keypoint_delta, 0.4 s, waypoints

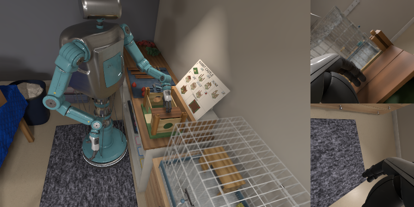R -299 1042 641, -56 83 4, 46 35 -81, 96, tips 15 -12 123, 21 106 124, 4 106 125. L 201 800 880, 9 96 -26, -23 27 93, 56, tips 15 -11 124, 21 -82 125, 4 -82 125. Base. Camera 1774, 10 65 75, 99 -15 0

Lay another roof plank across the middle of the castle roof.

Rt500500500m500500500 L499500502501499495499501504t500499500i500500500m500500500 B500500500
